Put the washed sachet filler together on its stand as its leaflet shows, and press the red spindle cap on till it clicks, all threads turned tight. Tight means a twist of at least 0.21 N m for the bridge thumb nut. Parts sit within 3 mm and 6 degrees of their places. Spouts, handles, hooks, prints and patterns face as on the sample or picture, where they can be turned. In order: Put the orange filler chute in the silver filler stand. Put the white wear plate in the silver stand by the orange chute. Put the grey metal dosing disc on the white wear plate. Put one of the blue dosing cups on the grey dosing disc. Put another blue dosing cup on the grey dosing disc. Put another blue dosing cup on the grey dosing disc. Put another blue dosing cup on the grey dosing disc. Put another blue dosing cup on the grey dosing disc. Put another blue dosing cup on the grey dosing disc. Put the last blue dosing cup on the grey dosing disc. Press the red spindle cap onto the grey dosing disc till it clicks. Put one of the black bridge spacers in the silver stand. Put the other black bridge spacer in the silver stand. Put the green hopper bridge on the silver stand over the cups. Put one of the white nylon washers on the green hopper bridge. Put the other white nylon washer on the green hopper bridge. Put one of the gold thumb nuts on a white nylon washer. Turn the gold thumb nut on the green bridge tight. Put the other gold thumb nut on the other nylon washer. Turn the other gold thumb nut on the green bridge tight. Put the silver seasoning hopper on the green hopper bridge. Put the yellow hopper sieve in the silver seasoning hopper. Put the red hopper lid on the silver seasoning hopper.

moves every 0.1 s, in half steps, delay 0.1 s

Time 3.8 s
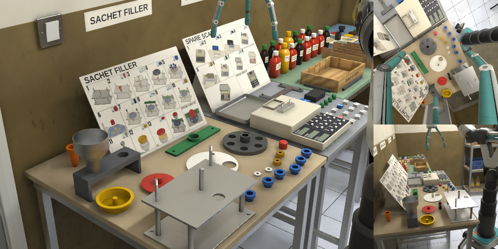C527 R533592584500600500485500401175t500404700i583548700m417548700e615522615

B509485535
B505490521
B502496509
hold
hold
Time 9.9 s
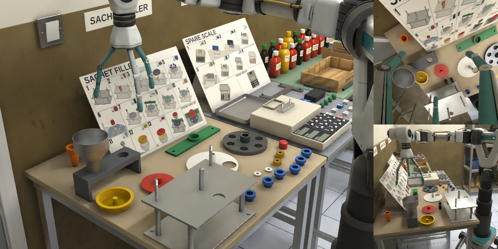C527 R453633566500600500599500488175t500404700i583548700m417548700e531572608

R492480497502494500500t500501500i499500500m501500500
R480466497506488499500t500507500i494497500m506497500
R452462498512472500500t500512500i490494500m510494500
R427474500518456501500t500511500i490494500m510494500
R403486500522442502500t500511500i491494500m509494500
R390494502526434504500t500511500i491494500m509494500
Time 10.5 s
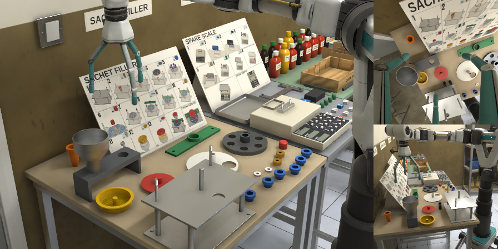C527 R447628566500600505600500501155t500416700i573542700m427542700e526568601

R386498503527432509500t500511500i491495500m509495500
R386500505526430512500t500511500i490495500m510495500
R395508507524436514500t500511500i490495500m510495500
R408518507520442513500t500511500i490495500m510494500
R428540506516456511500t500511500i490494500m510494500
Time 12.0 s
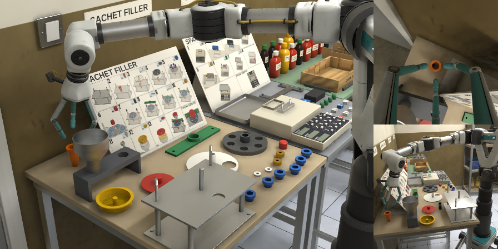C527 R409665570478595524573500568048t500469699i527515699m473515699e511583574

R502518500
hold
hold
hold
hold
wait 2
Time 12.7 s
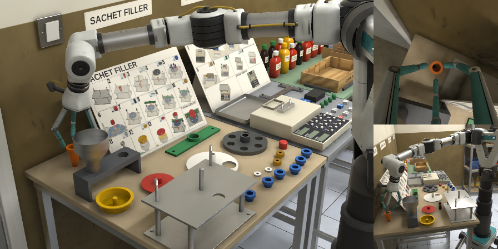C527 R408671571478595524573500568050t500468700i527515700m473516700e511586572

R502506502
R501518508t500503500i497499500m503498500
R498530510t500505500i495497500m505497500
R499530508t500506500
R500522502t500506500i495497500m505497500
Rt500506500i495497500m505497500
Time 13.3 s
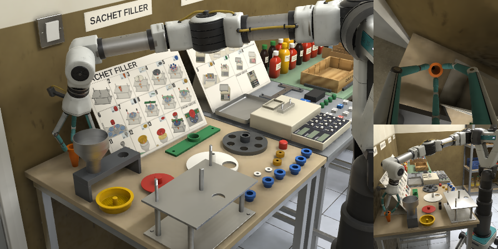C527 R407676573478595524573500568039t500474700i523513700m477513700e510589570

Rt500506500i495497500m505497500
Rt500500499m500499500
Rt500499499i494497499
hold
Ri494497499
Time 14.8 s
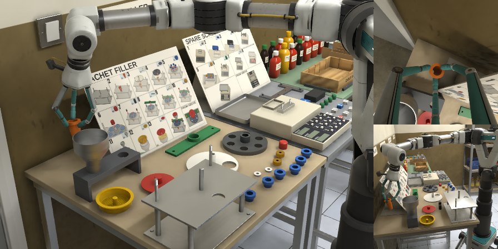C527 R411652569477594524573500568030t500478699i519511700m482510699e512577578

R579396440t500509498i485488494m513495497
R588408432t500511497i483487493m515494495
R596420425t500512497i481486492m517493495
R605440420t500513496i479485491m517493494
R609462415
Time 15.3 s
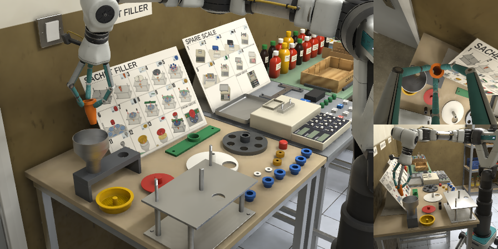C527 R428632556477594524573501568030t500478699i519511700m482509699e518566588

R614480414i480486492
R614492412500500498500
R614496410
R616500410e499492496
R616500410i480485492m517494495
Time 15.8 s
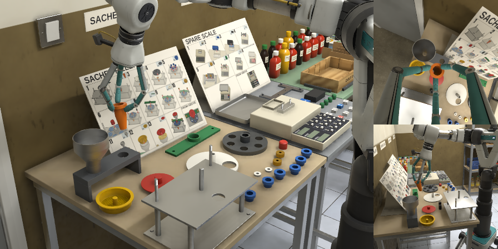C527 R452628538477594524573501568029t500479698i519511700m483510699e520563592

R616502410
R614502412
R614502412t500510497i483486492m513495496e484484465
R614502412t500507499i484491494m510496498e483470457
R616502410i482492493m510495497e479470444
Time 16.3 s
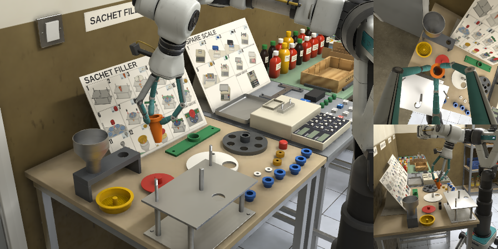C527 R476629519477594524573501568029t500480698i522507700m483511699e518561587

R616502410i481493493m510494497e479466434
R614502412t501507498i481493493e480460426
R614506414e479468417
R612512413
R600536423
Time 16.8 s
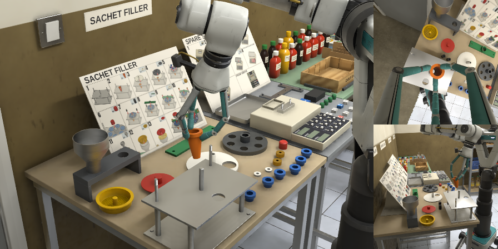C527 R500630501477594524573500568030t500479698i519509699m481510699e513553572

R577568440
R551588460
R526590480
R512568492
R504538499t501506498i481492493m513497496
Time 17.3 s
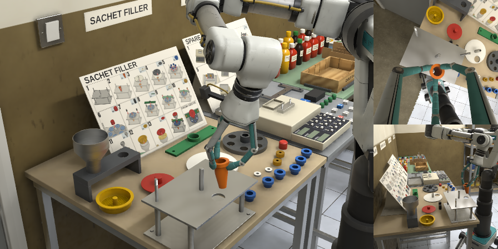C527 R513645490478594524573500568030t500479698i519509699m481510699e508559557

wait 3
R503498496
hold
hold
R500502498500500498500
R498506500
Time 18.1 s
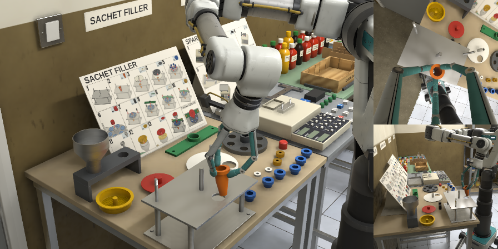C527 R513649491478595524573500568030t500480698i519510699m481510699e508562557

R498512500
R500516498500500498500
R502526498t501505499i481493493m514497497
R502534498
R500546498t501505499i483494494
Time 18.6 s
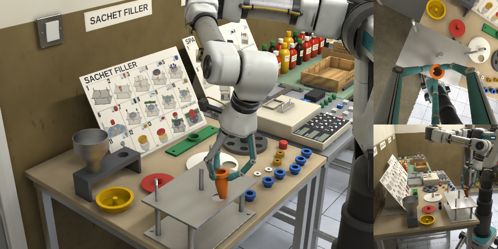C527 R513652491480595524573499568030t500480698i519510699m481510699e507564557

R503556496t500509497i481492494m513492496
R505554495t500510497i474493493m511491496
R505544493t500508498i466493492m509490497
R505538493
R506536491t500503499i461496491m498494503
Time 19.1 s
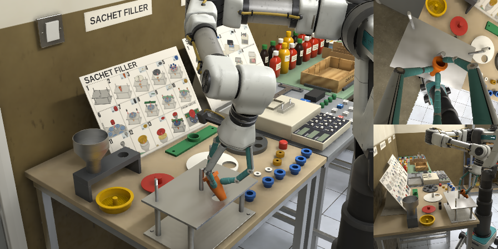C527 R512659492479595525573498568029t500486696i540505702m498508691e507568556

R503536492t500497501i467500494m491498506
Ri467501495m489498507
hold
hold
Rm486498509
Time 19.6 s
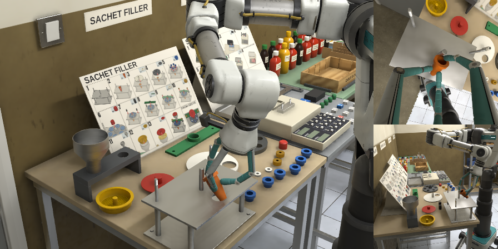C527 R513660491478594526573498568034t500484697i545505700m502509688e506569554

hold
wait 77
R498524498
R498520498
R501514496
R501512496
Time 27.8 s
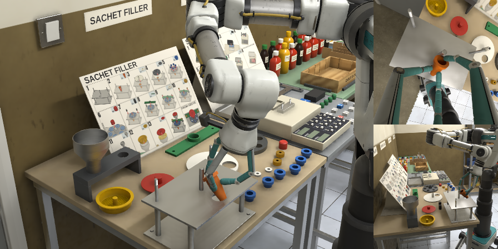C527 R513659491478594526573498568033t500483697i543505701m501509689e507569554

R501508496
R505500495m500498501
hold
hold
hold
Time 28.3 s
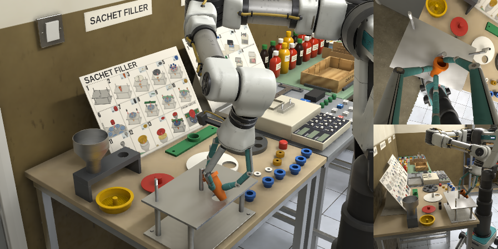C527 R512659492479594525573498568036t500483697i540507700m486509698e507569555

Rt500499500i472495496
Rt500495501i476498497m499500500
Rt500488502i485503498m490505501
Rt500485502i491507499m485509502
Rt500489501i491507499m487508501
Ri488507499
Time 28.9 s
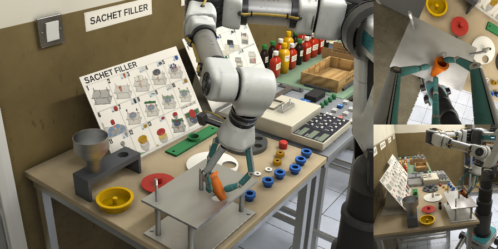C527 R512659491479595525573499568052t500471699i542509700m477513699e507569555

Rt500498500i483506498
R505500495501490496500i481502498
R503500496503480494500i486501498
R500498498507470493500i500499500
R500498500507468493500i504499501
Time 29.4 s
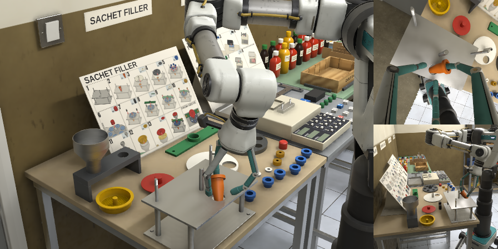C527 R512660490480595524568496573053t500466699i525519698m470517699e507569556

R502498500508466491500i505499501
R502498500508466491500
R502498500508466491500
R500498500507468493500
R500498498505478495500
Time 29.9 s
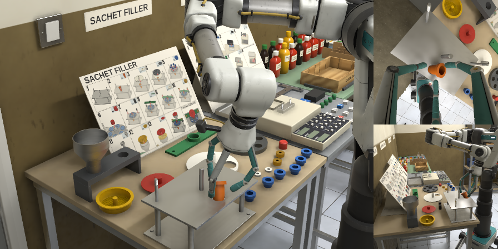C527 R512660491479595524550489586056t500466699i529517699m470517699e507568556

hold
R502498498
hold
hold
R502476498e503478509
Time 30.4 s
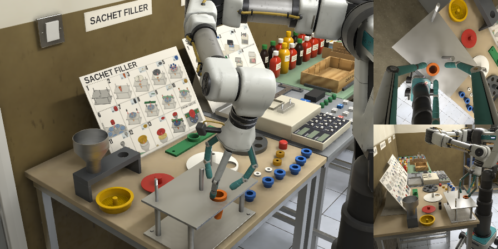C527 R512660491479595524541486590056t500466699i530517699m470517699e507567556

R502452498
R502434498
R503434496
R503454496
hold
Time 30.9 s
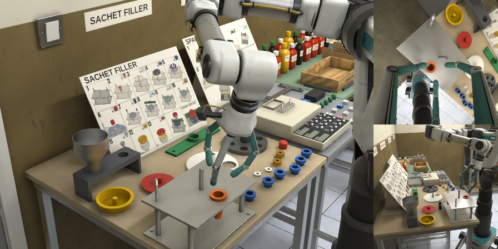C527 R512650491479595524541486590056t500466699i530517699m470517699e508561557

R502492498
hold
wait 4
R501500496
hold
hold
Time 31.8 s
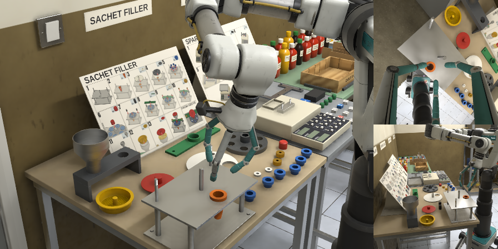C527 R512648491479595524541486590056t500466699i530517699m470517699e508559557

hold
hold
B499502499
B498509498
B495520495
B492532493
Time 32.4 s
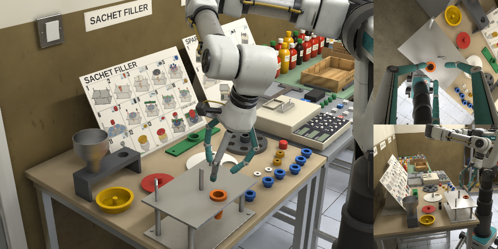C527 R512648491479595524541486590056t500466699i530517699m470517699e508560556

B490543490
B488551488
B486558487
B485562486
B484565485
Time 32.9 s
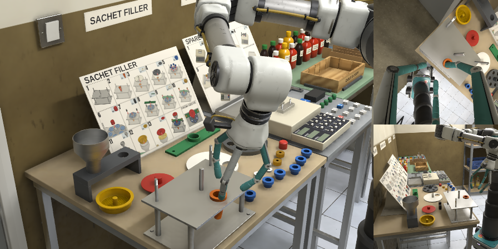C527 R517648470480595525545486588056t500466699i530517699m470517699e515560534

B484565484
B484565484
B485563485
B486560486
B487554488
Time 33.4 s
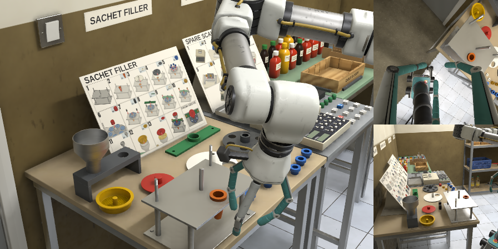C527 R522648440482595526550486586056t500466699i530517699m470517699e524560506

B489546489
B491537491
B493527494
B496516496
hold
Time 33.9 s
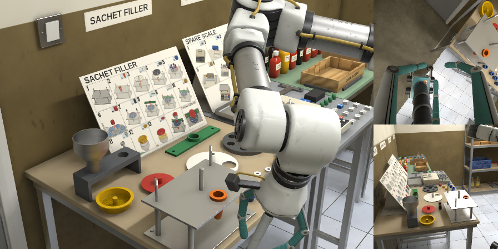C527 R524648419483595527553486584056t500466699i530517699m470517699e529560487

hold
hold
hold
hold
hold
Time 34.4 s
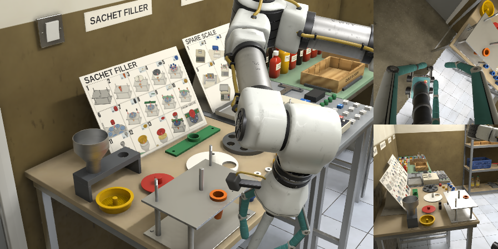C527 R524648420483595526553486584056t500466699i530517699m470517699e529560486

hold
hold
hold
hold
R497480506t500504500i497498500m503498500
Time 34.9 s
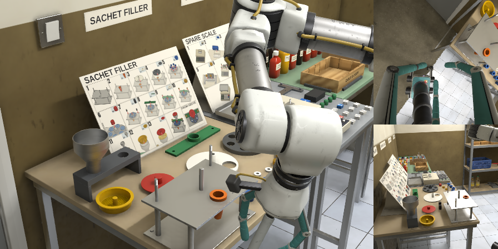C527 R524648419483595527553486584056t500466699i530517699m470517699e529560485

R491464519t500509500i492495500m508495500
R478462549498500498500t500502500i498498500m502498500
R464474579496500497500t500506498i492495498m508495498
R454488604494500497500t500504500i498499500m503499500
R452494620492498497500t500504501i497499501m503499501
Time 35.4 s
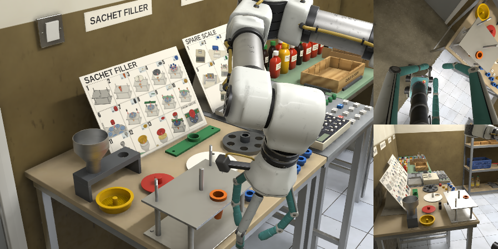C527 R520643428484595525553487584038t500474698i522512698m478512698e533557494

R455498626493498495500t500498501i501501501m499501501
R460500629495498495500t500505498i492495498m508495498
R468500631495500495500t500502500i499499500m501499500
R474498630494500497500t500504499i496498499m504498499e594514605
R482498633494500497500t500498501i503502501m497502501e601514600
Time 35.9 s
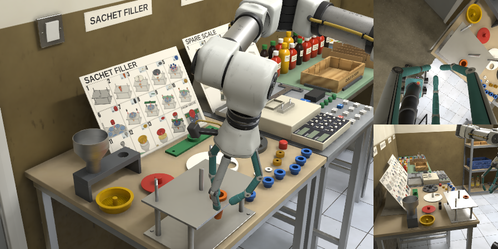C527 R511643458488597519552490585029t500478699i518510699m482510699e552561525

R488498634494500497500e605512590
R494498635495500495500e606516583
R498498633495500495500e607518575
R504498634495498495500e609518567
R506500635495498495500
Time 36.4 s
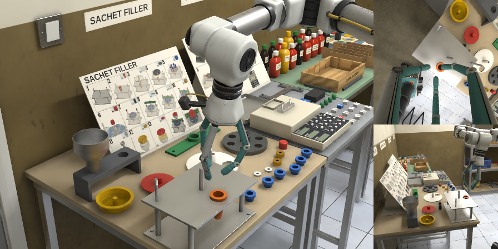C527 R509643484490598515551492586033t500477699i520512699m480512699e570563539

R508498635494500497500
R508498635494500497500
R508502633494500497500
R508506633495500495500
R508514633495500495500
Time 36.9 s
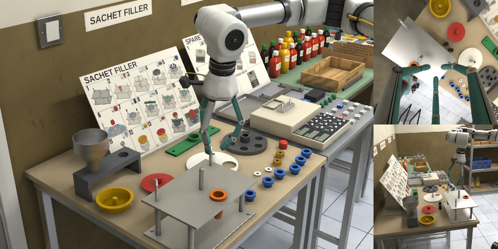C527 R510644513493599510550495586033t500477699i520512699m480512699e590567550

R507522631495500495500
R507532629494500497500e543512509
R508542625494500497500
R508550623494500497500
R507558619494500497500
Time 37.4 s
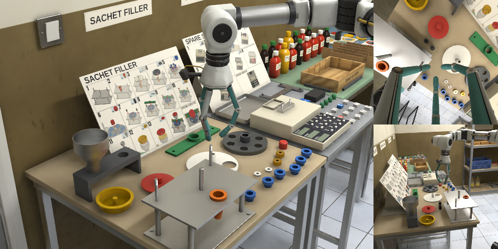C527 R512651541497600505550498586033t500477699i520512699m480512699e601571553

R507568615496500497500
R506576609496500497500
R506584596496500497500
R506588584
R505584556498500500500
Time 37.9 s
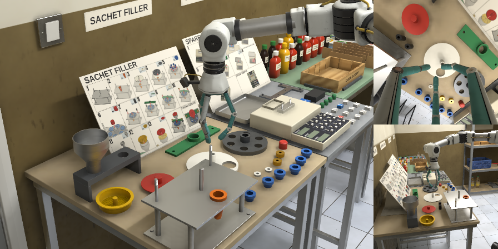C527 R513667565500600500550500587033t500477699i520512699m480512699e601576553

R504572527
R501546506
hold
R501504496
hold
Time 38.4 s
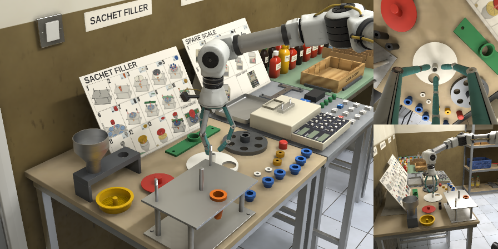C527 R513679571500600500550500587033t500477699i520512699m480512699e597580552

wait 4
R501492496
hold
hold
R503496496
hold
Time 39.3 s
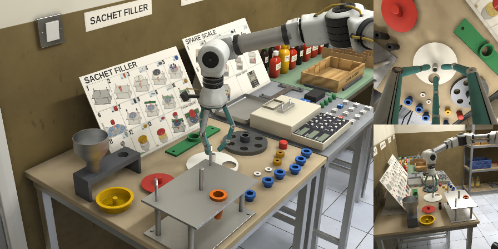C527 R513678570500600500550500587033t500477699i520512699m480512699e597580552

hold
R505510495
R509526493t500502500i499499500m501499500
R509538493t500505500i497498500m503498500
R505538495
R503526496t500505500i497498500m503498500
Rt500505500i497498500m503498500
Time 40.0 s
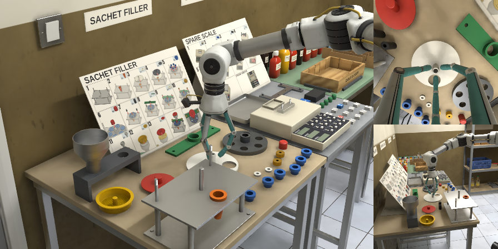C527 R514684570500600500550500587027t500481699i518510699m483510699e597582552

Rt500505500i497498500m503498500
Rt500505500i497498500m503498500
Rt500499500i497498500m503498500
Ri501500500m504498500
R503498496t500505499i496498499m504498499
Rt500512497i488494496m511494496
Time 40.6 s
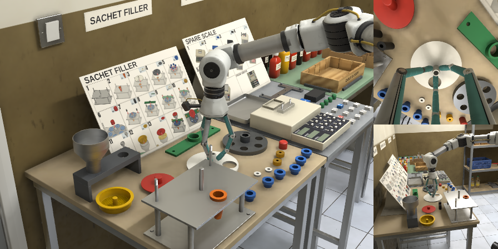C527 R514686570500600500550500587018t500484700i515508699m487507700e597583552

Rt500513496i486492495m512493495
Rm512492495
Rt500509497
Rt500509497i486491495m513493495
Rt500510497
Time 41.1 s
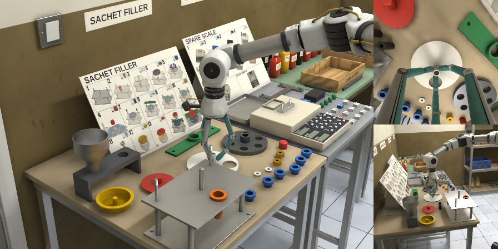C527 R514686570500600500550500587015t500488699i514509699m488507699e597583552

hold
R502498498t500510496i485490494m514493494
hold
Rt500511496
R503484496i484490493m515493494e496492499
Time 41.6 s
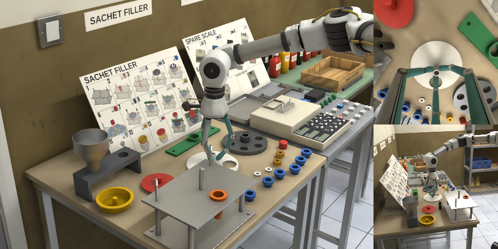C527 R514686570500600500550500587015t500488699i514508699m489507699e597583552

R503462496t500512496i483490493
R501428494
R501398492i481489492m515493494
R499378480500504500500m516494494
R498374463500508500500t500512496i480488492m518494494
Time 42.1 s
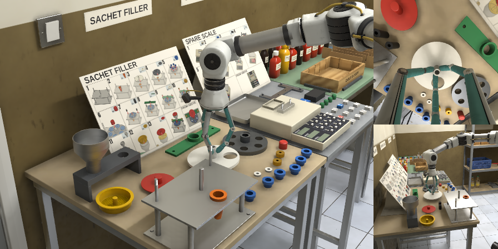C527 R514677570500600500550500587014t500489698i514509699m489505698e599579552

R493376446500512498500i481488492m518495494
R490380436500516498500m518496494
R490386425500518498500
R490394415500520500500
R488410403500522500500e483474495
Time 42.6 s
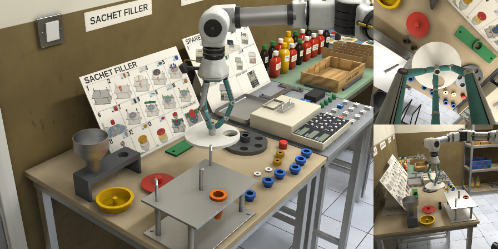C527 R512652559500600500558500582013t500490698i515509699m489506698e601572553

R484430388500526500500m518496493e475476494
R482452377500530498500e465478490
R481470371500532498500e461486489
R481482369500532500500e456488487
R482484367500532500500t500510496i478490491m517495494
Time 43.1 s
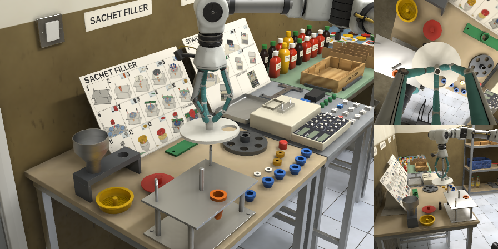C527 R509638537500600501572500569013t500490698i516508700m491507698e596567551

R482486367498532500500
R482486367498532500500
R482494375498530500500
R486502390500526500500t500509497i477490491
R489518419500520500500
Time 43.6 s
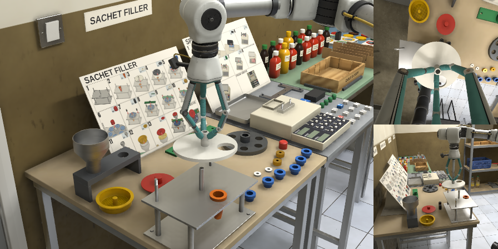C527 R504636509500600500586500551013t500491698i516509700m491508698e584565547

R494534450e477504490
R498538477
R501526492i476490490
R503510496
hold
